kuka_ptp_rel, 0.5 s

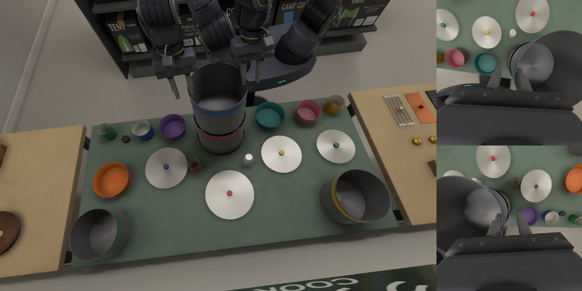R joints -4 -18 -17 115 -22 64 -9, 320 -358 338, 26 2 -97, 0 -100 -2, 33. L joints -61 35 3 89 -25 69 72, 321 -150 339, 26 -2 -97, -2 -100 2, 33. Torso joints 545. Base. Camera 728 -319 831, -40 5 -92, 21 98 -4

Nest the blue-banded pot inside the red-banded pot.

R: PTP_REL {A1 2.66, A2 7.84, A3 -7.70, A4 10.98, A5 -0.32, A6 -20.77, A7 -3.36}
R: GRIP(30.0)
L: PTP_REL {A1 1.65, A2 6.36, A3 -0.58, A4 9.38, A5 -4.51, A6 -14.72, A7 6.49}
L: GRIP(30.4)
